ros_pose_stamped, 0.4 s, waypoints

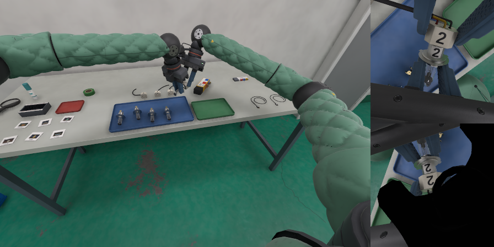R 805 -208 146, -21 39 -90, 86 51 2, 34. L 777 -166 128, 14 -19 -97, -82 -57 0, 19. Camera 144 -26 502, 71 -19 -67, -26 -97 0
right_pose: {position: {x: 0.8046, y: -0.2076, z: 0.1462}, orientation: {x: -0.478, y: -0.848, z: -0.119, w: 0.193}}
right_gripper: {position: 0.0344}
left_pose: {position: {x: 0.7773, y: -0.1663, z: 0.1283}, orientation: {x: 0.880, y: -0.460, z: 0.105, w: 0.053}}
left_gripper: {position: 0.0186}

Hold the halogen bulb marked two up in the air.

right_pose: {position: {x: 0.8020, y: -0.1980, z: 0.1429}, orientation: {x: -0.435, y: -0.875, z: -0.092, w: 0.192}}
right_gripper: {position: 0.0245}
left_pose: {position: {x: 0.7820, y: -0.1702, z: 0.1301}, orientation: {x: 0.879, y: -0.460, z: 0.115, w: 0.059}}
left_gripper: {position: 0.0000}
